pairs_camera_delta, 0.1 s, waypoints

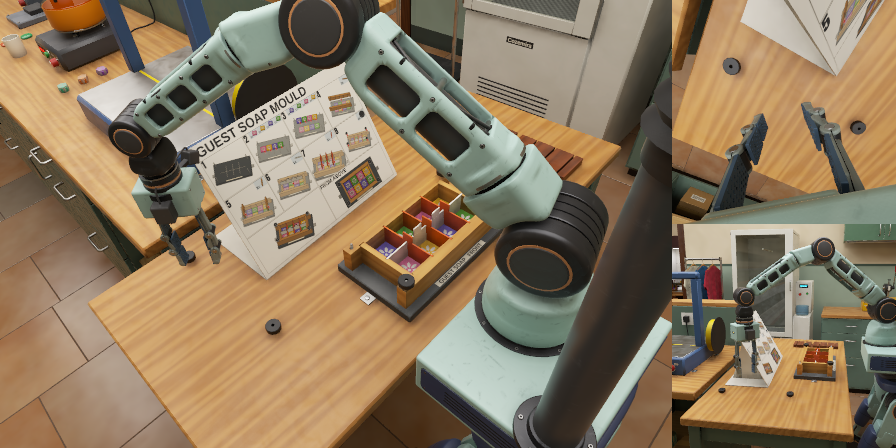R -260 55 922, 11 70 70, 99 -6 -10, 52. Base. Camera 774, -10 -70 -70

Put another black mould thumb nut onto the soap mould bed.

position x=-55 y=-33 z=+55 rotation rx=-2.6 ry=-16.2 rz=-15.5 | base forward=+1 left=+0 turn_left=+0.0
